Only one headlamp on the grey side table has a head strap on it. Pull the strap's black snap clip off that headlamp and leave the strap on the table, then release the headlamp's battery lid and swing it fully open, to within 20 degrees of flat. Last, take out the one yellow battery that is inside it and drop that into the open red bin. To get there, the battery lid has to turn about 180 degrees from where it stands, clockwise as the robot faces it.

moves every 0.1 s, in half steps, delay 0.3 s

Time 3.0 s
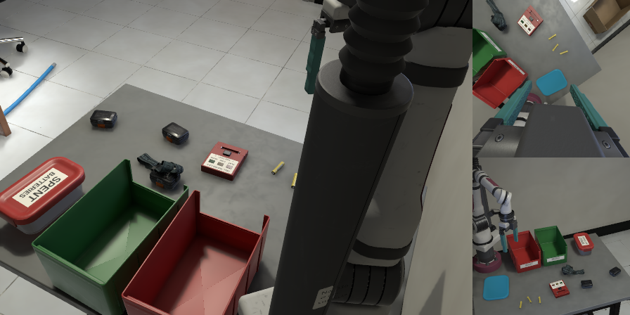C543 R546597397500600500595500532080

hold
R490508502498502500500
R474520504494506501500
R451540511488514500500
R426558517484520501500
R412568520480524501500
R408572520478526504500
R406572521480526503500
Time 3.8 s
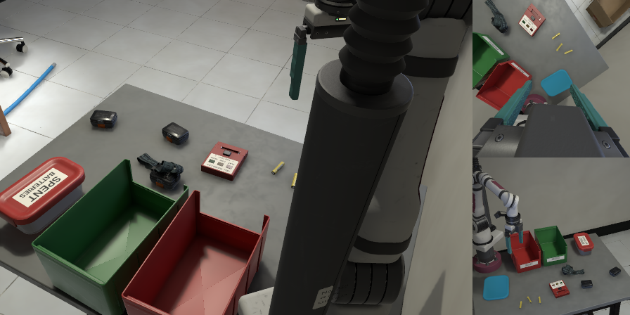C543 R540601398500600495596501527080

R406572521480526503500
R406574523480526503500
R405574523480526503500
R405574523480526503500
R404574521480526503500
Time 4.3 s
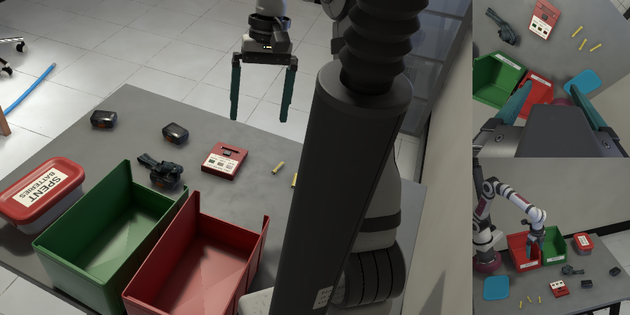C543 R517620404497597476600505504080

R406574523480526503500
R406572523480526503500
R405572523480528503500
R405572523480528503500
R420562520485522505500
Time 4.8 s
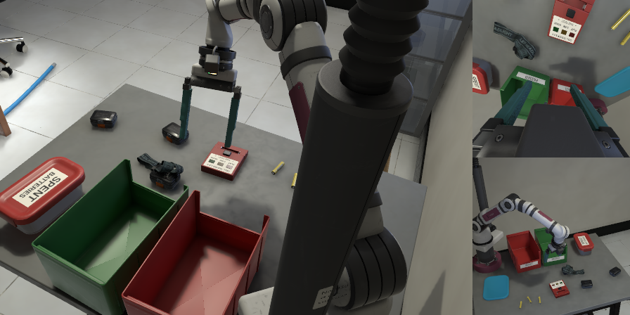C543 R489642410488590458598503478080

R446544514490516504500
R468526512494510503500
R483512507
R494504503500502502500
R498500502500502502500
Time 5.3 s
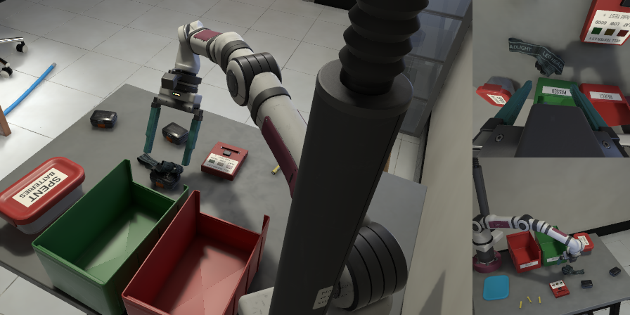C543 R470657414478583448592499460080

hold
hold
R501522504500504500500
R503544506500508500500
R500554502500508500500
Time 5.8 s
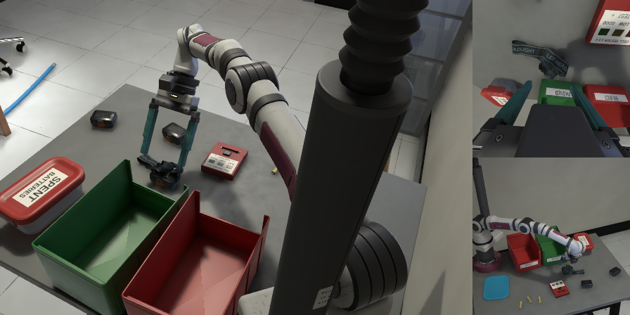C543 R469658414476582448591500459080

R500552500
R500540498
R500526498
R498512500
hold
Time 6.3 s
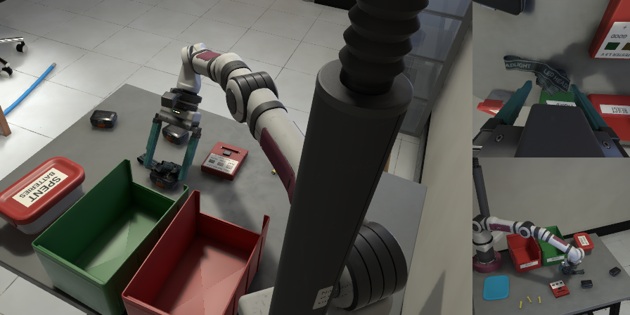C543 R469668415474582448589500455080

R500500500
R500500500500502500460
R500500500500502500460
R500500500500500500460
R500500500500500500460
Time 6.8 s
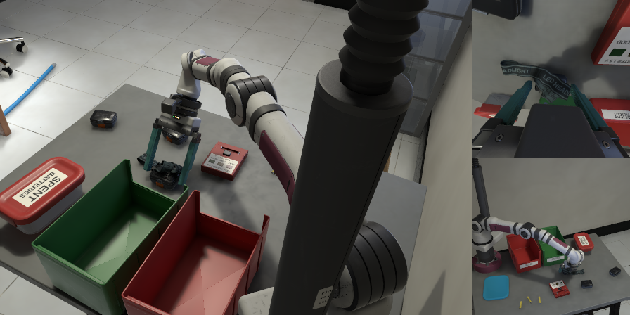C543 R469671414474582449589500455080

R500500500500500500490
R500500500500500500490
R500500500500500500490
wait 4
R502478500502502498500
R508460497506506491500
R527454489513520469500
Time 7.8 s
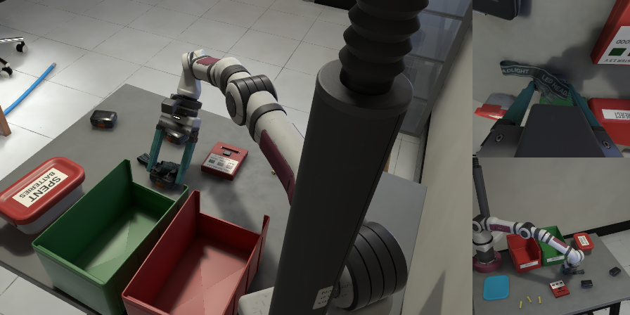C543 R469671414474582449589500454065

R546456482521534448500
R555460478526540439500
R557466476527542434500
R555474478527542434500
R555482478527542434500
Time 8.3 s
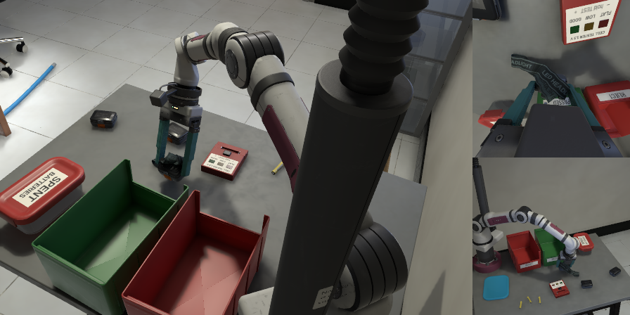C543 R475662412488592463577485438065

R557494478527542434500
R557504478529544432500
R557514478529544434500
R557524476529544434500
R555530476527542434500
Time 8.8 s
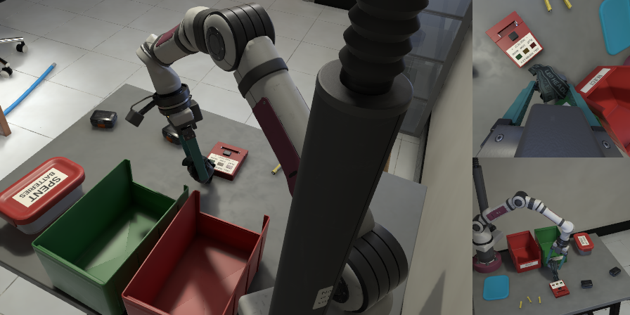C543 R490657406534593483532472410065

R551534479527540434500
R540540483522532441500
R526542487514522451500
R511534494505512469500
R500524498499504484500
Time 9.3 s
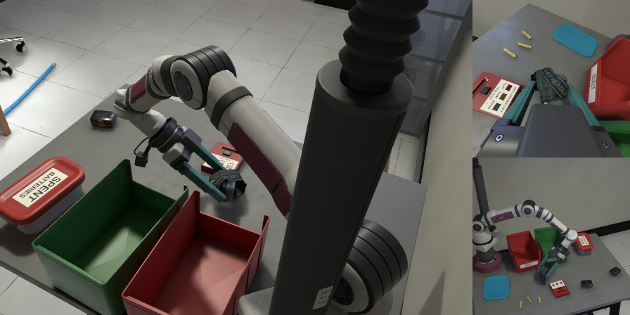C543 R503663401572567483486489402065

R496516501499500492500
R496510501
R494508501
R490510504
R489506504
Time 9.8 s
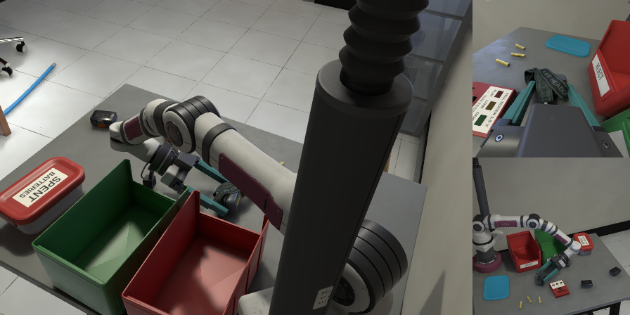C543 R506671399586547477474500403065

R487500504500500502500
R485498505
R485496505
R486490502
R488476502500500502500
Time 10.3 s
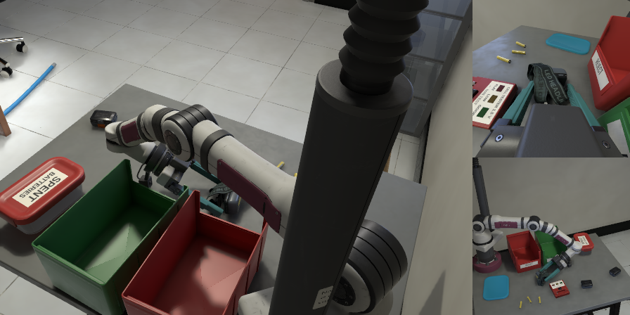C543 R504672399586547478474500403065

R492446503502500514500
R500416502507500529500
R516400497512500545500
R525398492514502554500
R523418490512502547500
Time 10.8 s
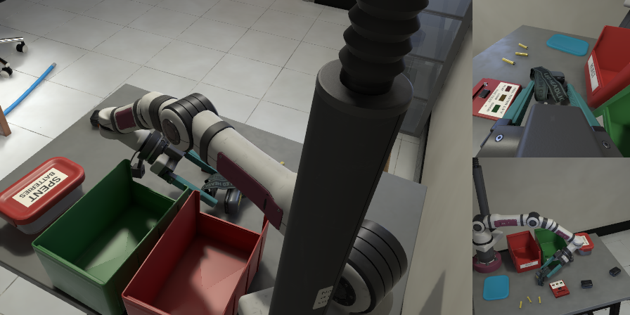C543 R500664401582553479475500403065

R517444493508502531500
R510472496503502516500
R504490497
hold
hold
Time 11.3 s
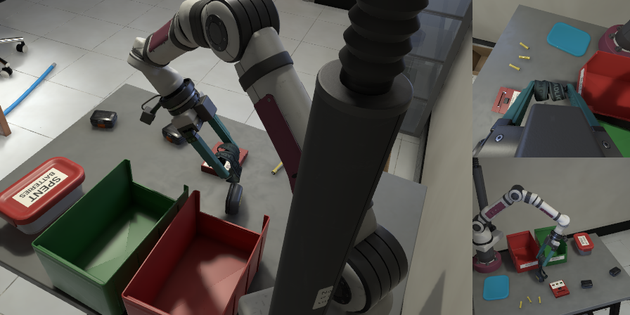C543 R505643399556582486475500403065

hold
hold
hold
hold
hold
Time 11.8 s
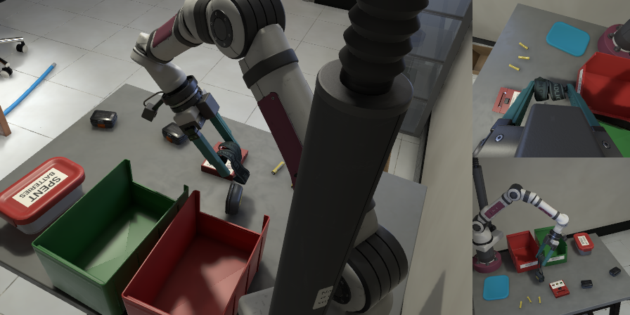C543 R505643399556582485474500403065

R484498513504498510500
R464496527509498519500
R439494543515498530500
R417492557521498541500
R406490567525496548500
R405490570527496550500
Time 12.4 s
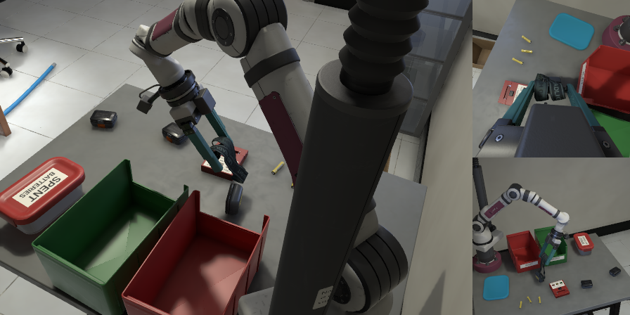C543 R502643402550586488475501403065

R403490570527496550500
R403492570525496548500
R404504568524496545500
R406520567521498541500
R415544560516498532500
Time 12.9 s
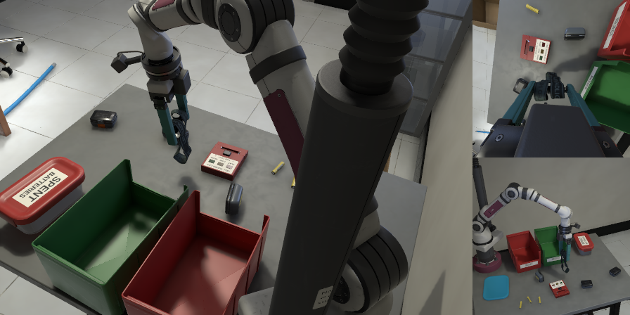C543 R476640420509599510475512404065

R426568554512498520500
R437586546508498511500
R446594538
R457592530
R469584522
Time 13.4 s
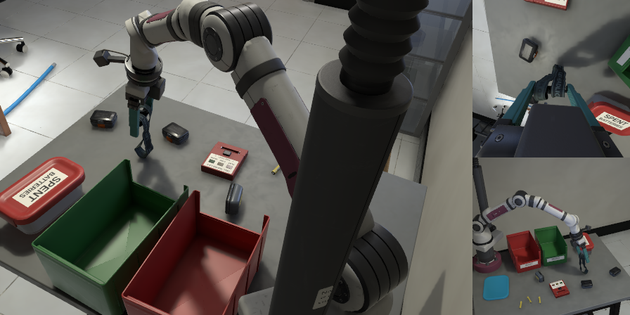C543 R455649434484596523473518405065

R482564513
R493542505500500502515
R500520500
hold
R500502500
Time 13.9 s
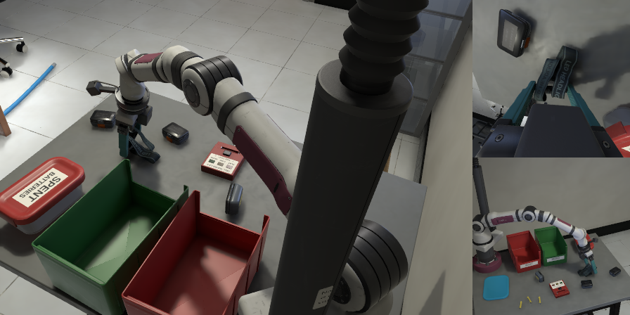C543 R445671442482595524473519405065

hold
hold
hold
R500482500
R504458497
R520438486499500494500
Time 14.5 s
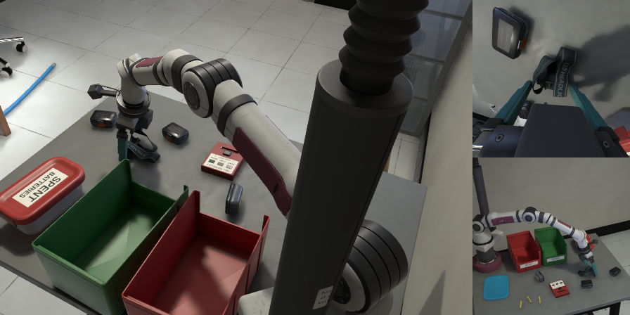C543 R445673441481595524473518405080

R542432472494500489500
R569454453489500484500
R589482438486500478500
R598498432486498476500
R602500431483498474500
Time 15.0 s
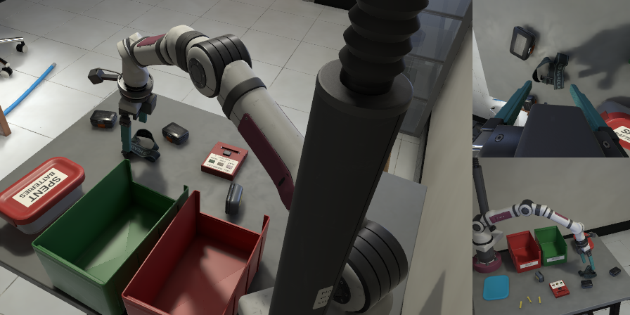C543 R450661439485596522474518405080

R601500429483500474500
R601500429483500474500
R601502429483498474500
R601502429483498474500
R602500431483500474500
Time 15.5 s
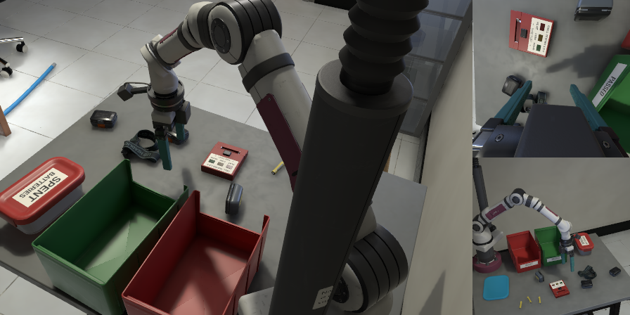C543 R477659420505599510478511403080

R596500434483500474500
R576500448486500480500
R551500465491500485500
R527500481
R511500492497500494500
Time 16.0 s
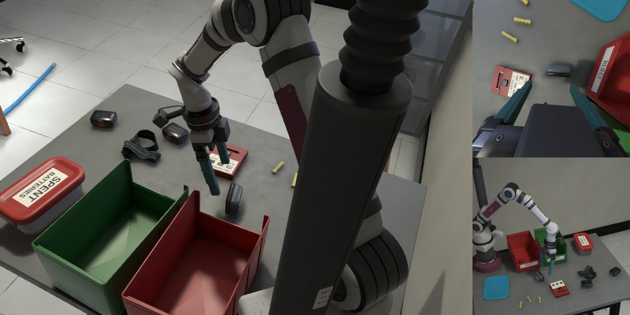C543 R502659402525597497480502402080

R504500497
hold
hold
R504514499498500486500
R508530497496500474500
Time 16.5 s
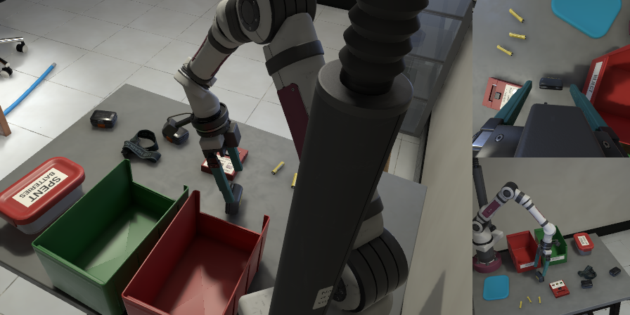C543 R508659399530595494480500402080

R509548494494500467500
R509558494494498467500
R508550497496498478500
R502532500499500492500
R500514500
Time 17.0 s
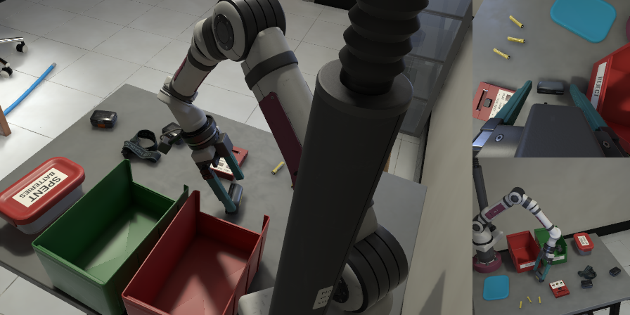C543 R509667398548587491481500402080

hold
hold
R500500500500500500460
R500500500500500500460
R500500500500500500460
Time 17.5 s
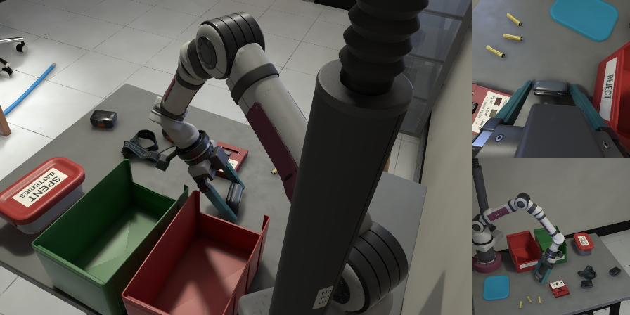C543 R510673398554584490481500402080

hold
hold
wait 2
R500500500500500500460
R500500500500500500490
R500500500500500500490
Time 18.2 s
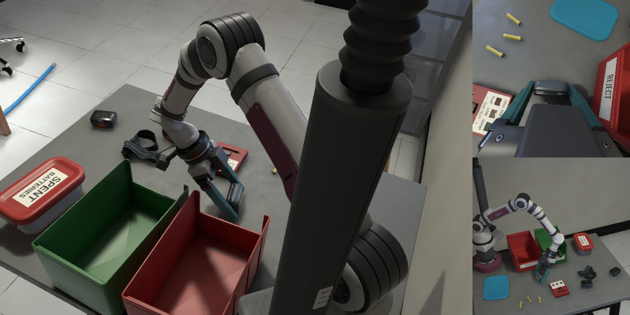C543 R510673398554584490481500402069

R500500500500500500490
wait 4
R500502500498500490500
R500504500497500480500
R500502500497500484500
hold
hold
R502508500
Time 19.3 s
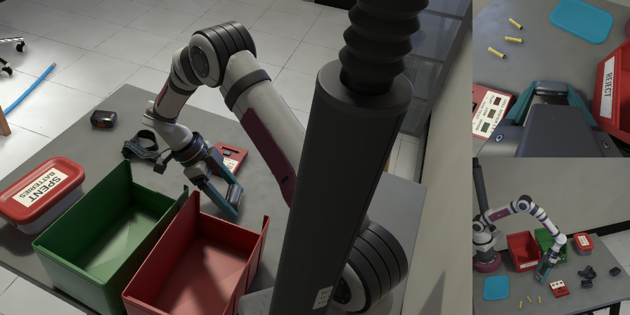C543 R510672398561578488481500402059

R502512500
R506512499
R510512498
R514512498
R518512497499500496500
R520508497498500488500
R524506496497500480500
R526504496496500474500
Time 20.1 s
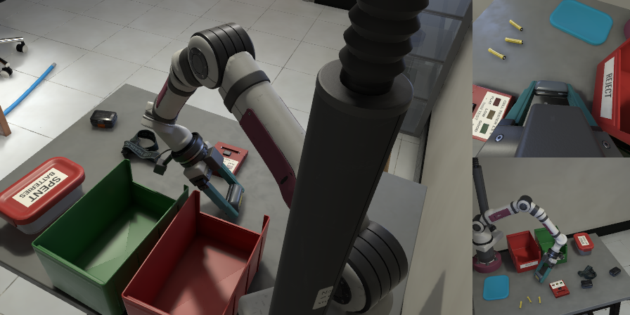C543 R510672398561578488481500402059

R526502496495498472500
R526500496493498473500
R526496496496500478500
R513484496500500498500
R496472501501498520500
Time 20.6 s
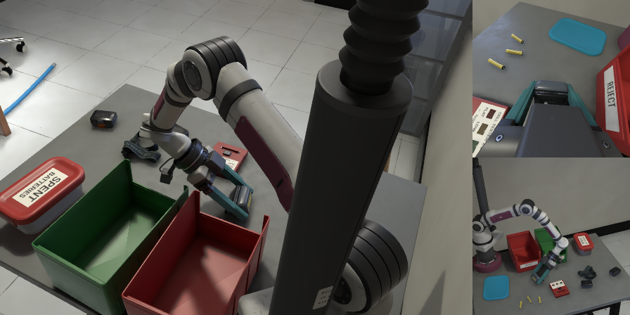C543 R516672397574566486481500402059

R465476510494490546500
R438488517485482566500
R423498522479476575500
R417502523477472579500
R413504525479472579500
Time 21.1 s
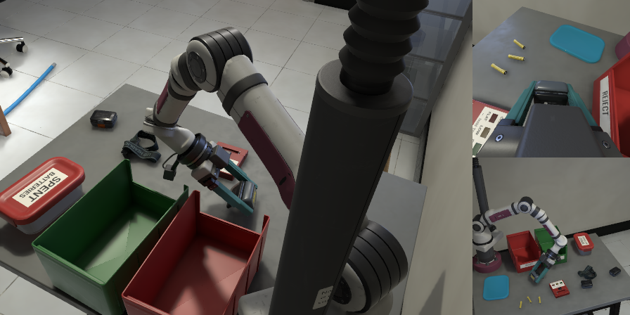C543 R516668397569572487485496401059

R413504525480472581500
R413504525478472581500
R415504525477474579500
R415504525479474579500
R413504523480472581500
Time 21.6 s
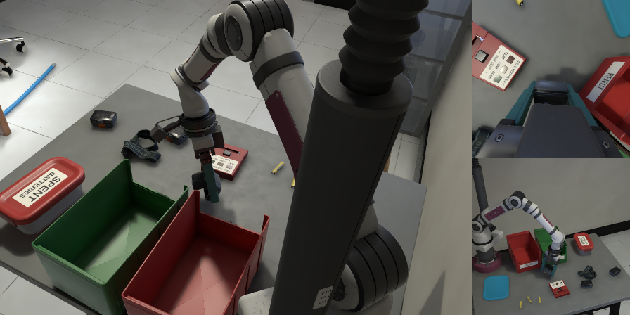C543 R494668403512597479519477405059

R413502523478472583500
R417504523479474579500
R434512518483480564500
R455522512488488545500
R479524506494496523500
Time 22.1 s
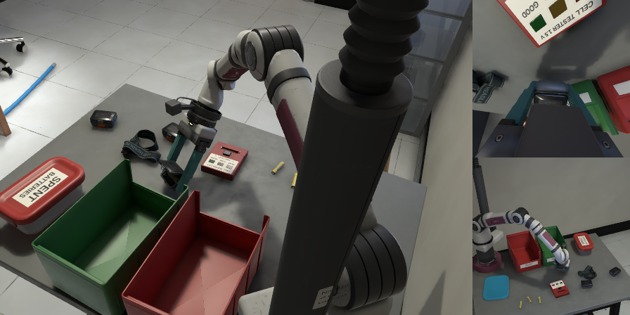C543 R472669409456578455557486419059

R492520501
R498512500500500502500
R500504498
hold
hold
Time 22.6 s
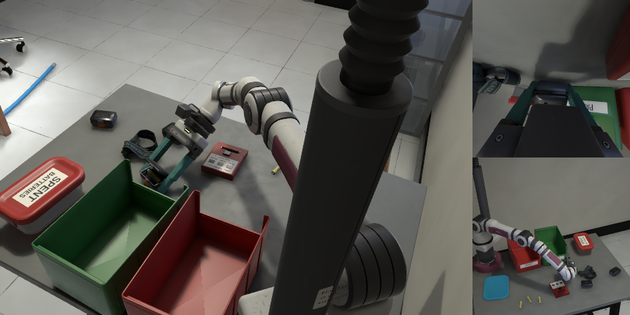C543 R462673412439555444568500426059

R500500500498500500517
hold
R500500500500500500500
hold
hold
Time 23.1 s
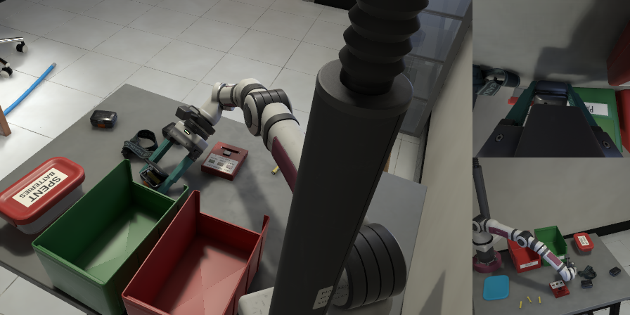C543 R462674411438555443568500426059

hold
R500500500502500498500
R498490498510500488500
R495476497520500476500
R495458495537500459500
R495444493551498446460
